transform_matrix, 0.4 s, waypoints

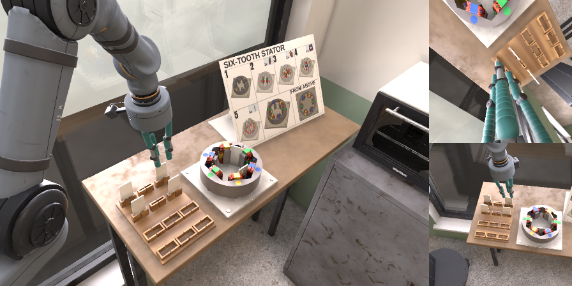R 581 69 125, 11 -4 -99, -28 -96 0, 27. Base. Camera 125 -336 727, 65 35 -67, 52 -85 6
matrix: 0.952 -0.285 0.112 0.581 -0.282 -0.959 -0.037 0.069 0.118 0.004 -0.993 0.125; gripper: 0.027
base: 0.000 0.000 0.000

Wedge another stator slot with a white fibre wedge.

matrix: 0.951 -0.288 0.110 0.582 -0.286 -0.958 -0.036 0.070 0.116 0.003 -0.993 0.090
